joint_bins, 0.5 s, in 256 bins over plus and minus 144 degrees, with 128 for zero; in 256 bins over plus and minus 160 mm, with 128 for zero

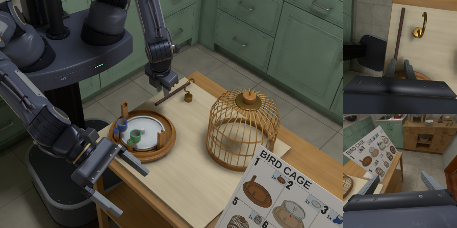R joints 15 62 32 41 -12 32 -44, 827 -189 314, 75 43 -50, 50 -87 0, 110. L joints -31 48 -31 111 -11 41 122, 391 194 96, -17 20 -96, 96 26 -12, 22. Torso joints 577. Base. Camera 1328 -454 1115, -57 42 -71, 57 82 3

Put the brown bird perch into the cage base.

128 128 128 128 128 128 128 255 132 130 127 132 125 120 124 52 128 128 128 128
